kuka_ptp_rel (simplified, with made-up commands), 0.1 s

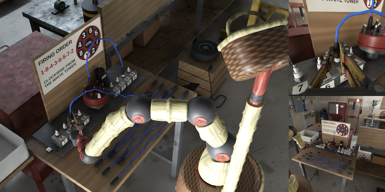R joints -12 29 55 66 -117 71 -26, 796 -80 100, 70 -71 -7, -72 -70 0, 16. Torso joints 171. Base. Camera 52 937 1440, 23 -67 -70, -95 -32 0

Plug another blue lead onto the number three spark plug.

GRIP(31.1)
